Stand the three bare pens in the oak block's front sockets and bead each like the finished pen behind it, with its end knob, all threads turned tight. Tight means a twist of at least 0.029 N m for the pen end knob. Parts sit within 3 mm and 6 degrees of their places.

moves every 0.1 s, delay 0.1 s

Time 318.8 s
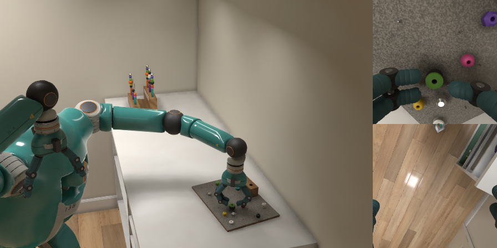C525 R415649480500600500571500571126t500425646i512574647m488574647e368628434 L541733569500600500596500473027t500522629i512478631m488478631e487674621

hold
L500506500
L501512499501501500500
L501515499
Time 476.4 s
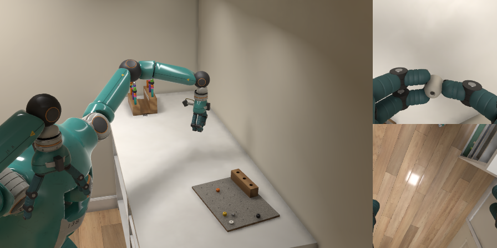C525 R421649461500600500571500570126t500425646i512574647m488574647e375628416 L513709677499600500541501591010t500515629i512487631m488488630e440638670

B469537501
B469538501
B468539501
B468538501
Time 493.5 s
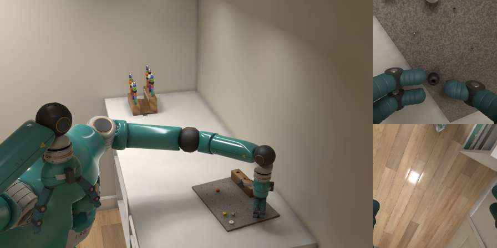C525 R431649446500600500571500570126t500425646i512574647m488574647e385628401 L563734558500600500517500598017t500518629i512483631m488483630e502682600

L502513500
L501512500
L500508500
hold
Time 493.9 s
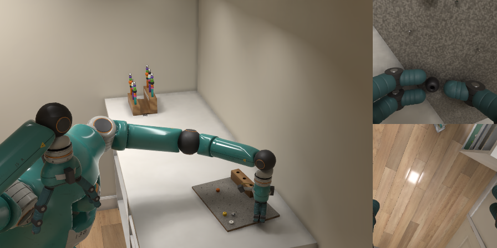C525 R431649446500600500571500570126t500425646i512574647m488574647e385628401 L564739558500600500517500598017t500518629i512483630m488483630e502684599

hold
Lt500496501i500504501m500504501
Lt500495501
Li500505500m500505500
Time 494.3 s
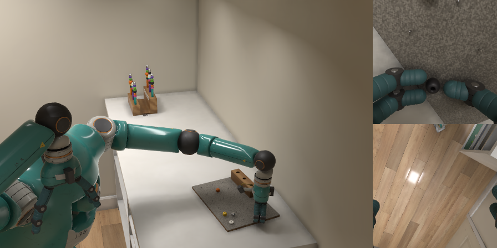C525 R431649446500600500571500570126t500425646i512574647m488574647e385628401 L564739557500600500518500598015t500516629i512484631m488484630e502684599

Lt500496500i500505500m500505500
Lt500497500i500505500m500505500
Lt500497500i500502500m500505500
Lt500502500i500500499m500505500
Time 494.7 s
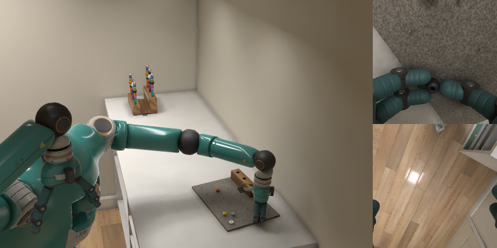C525 R431649446500600500571500570126t500425646i512574647m488574647e385628401 L564739557500600500517500598007t500513630i512488631m488489631e502684599

Lm500505500
Lt500499499i500502499m500501499
Lt500496498i500504499
hold
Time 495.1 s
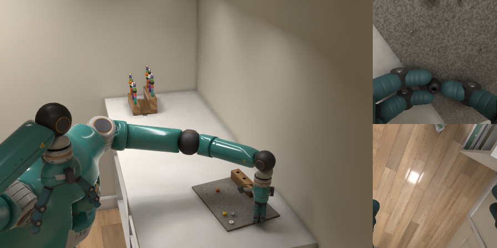C525 R431649446500600500571500570126t500425646i512574647m488574647e385628401 L564739557500600500518500598006t500514629i512488630m488492630e502684599

Li500502499m500501500
Lt500498499
hold
hold
L500494502
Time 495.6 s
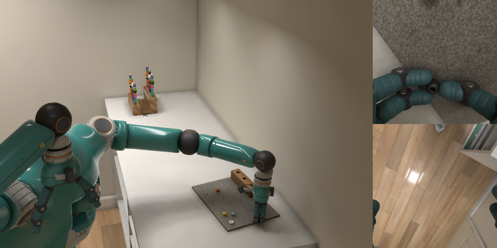C525 R431649446500600500571500570126t500425646i512574647m488574647e385628401 L564739557500600500518500598005t500512628i512489630m488491630e502684599

L500483502
L499469502
L496462506
L488467520
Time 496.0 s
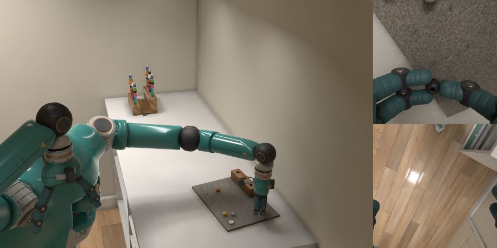C525 R431649446500600500571500570126t500425646i512574647m488574647e385628401 L564730558500600500517500598005t500512628i512489630m488491630e502681600

L481477536500501500500
L477486544
L476490546499501501500
L475491545499502501500
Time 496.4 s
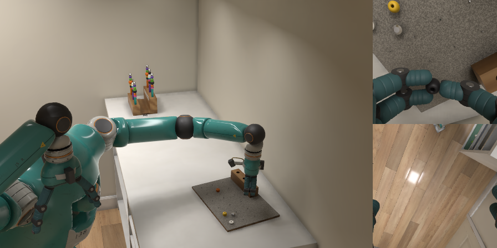C525 R431649446500600500571500570126t500425646i512574647m488574647e385628401 L555721574500600500518500598005t500512628i512489630m488491630e498677616

L475491545
L476491546500501500500
L476492546500501500500
L475492545500502501500t500498500i500503499m500502499
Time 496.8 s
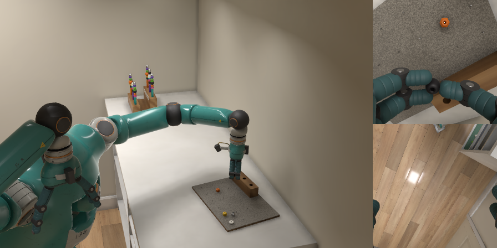C525 R431649446500600500571500570126t500425646i512574647m488574647e385628401 L544717594500600499520500598005t500512628i512489630m488491630e486672636

L475491545
L476491545500501500500
L476491545500502500500
L475491545
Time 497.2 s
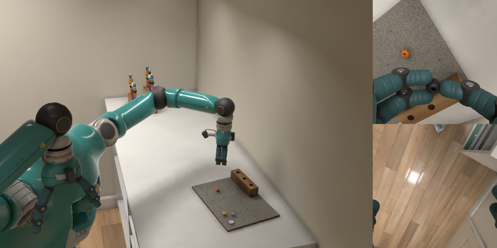C525 R431649446500600500571500570126t500425646i512574647m488574647e385628401 L533714614500600499523501597005t500513629i512489630m488491630e470661650

L476491544500501500500
L478492541500502500500
L481492537
L485494528
